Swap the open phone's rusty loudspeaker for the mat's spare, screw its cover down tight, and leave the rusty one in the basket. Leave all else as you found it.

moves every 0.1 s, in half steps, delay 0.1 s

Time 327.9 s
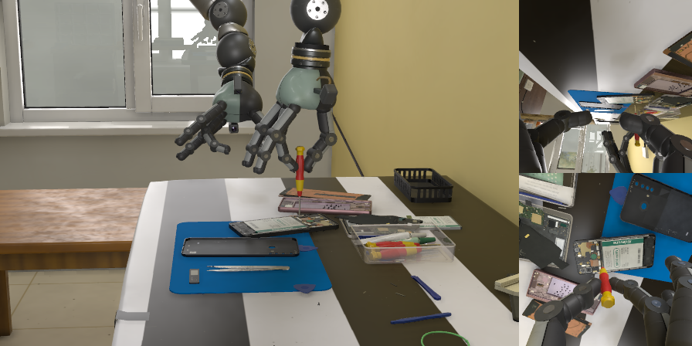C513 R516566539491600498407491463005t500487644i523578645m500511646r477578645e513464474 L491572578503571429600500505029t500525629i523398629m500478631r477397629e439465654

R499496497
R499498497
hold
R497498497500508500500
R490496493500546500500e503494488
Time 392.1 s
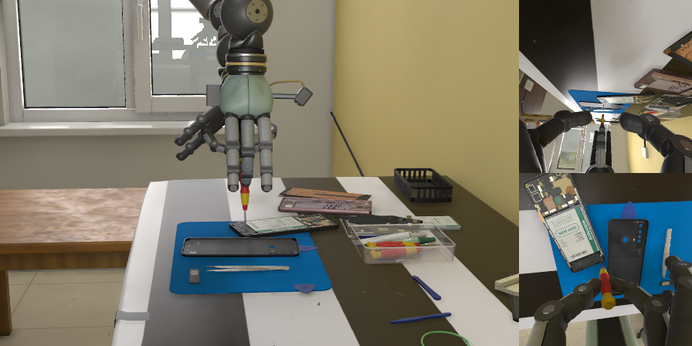C513 R494568522500600490521490403005t500488644i523578645m500511646r477578645e512447476 L491571578504571429600500505029t500525629i523398629m500478631r477397629e438466654

R497504497499382502500e502518496
R500504496500382500500
R497504497500384500500e503502493
R498504495498384499500e505504489
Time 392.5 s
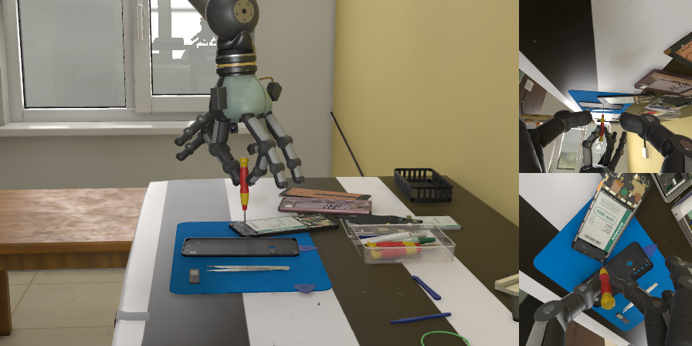C513 R494568522508600494588490453005t500488644i523578645m500511646r477578645e512450475 L491571578504571429600500505029t500525629i523398629m500478631r477397629e437467654

R498504495498390499500
R498498495500432500500
R499492497500482500500
R500492500500542500500
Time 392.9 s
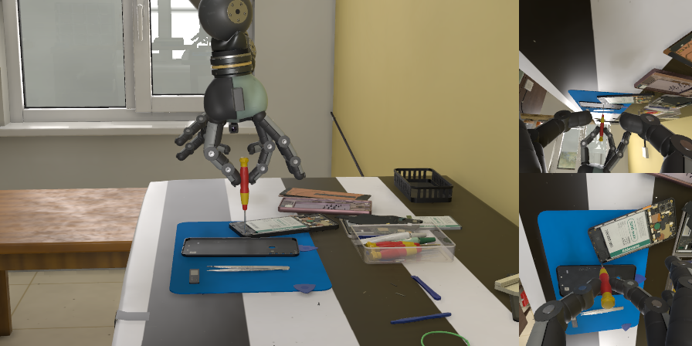C513 R494568522510599499599490513005t500487644i523578645m500510646r477578645e513448473 L491572578503571429600500505029t500525629i523398629m500478631r477397629e438466654

R500492500500592500500
R498496499500614500500
R499498497501616498500
R499498497501616498500e502524494
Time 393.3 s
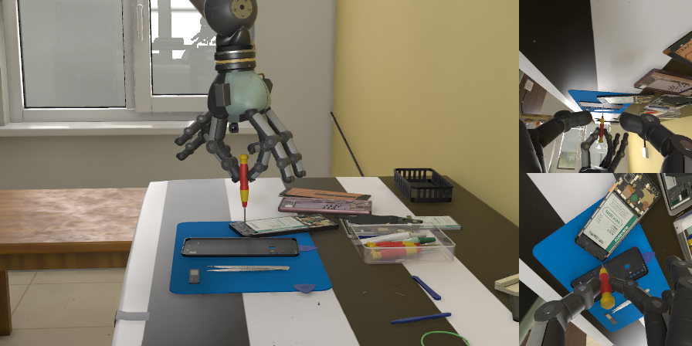C513 R494567522507600493586490450005t500487644i523578645m500510646r477578645e513451473 L491571578504571429600500505029t500525629i523398629m500478631r477397629e438466654

R500498500501616498500
R500498500501614498500e504524486
R499498497501614498500
R499498497501616498500e505520478
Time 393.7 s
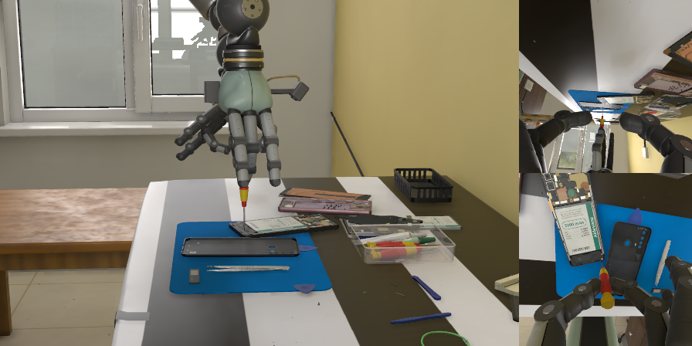C513 R494566522498599490506490401005t500487644i523578645m500510646r477578645e514459469 L491572578503571429600500505029t500525629i523398629m500478631r477397629e438466654

R499500497503616499500e505508474
R499498497503614499500
R499498497500616500500
R499500497500616500500
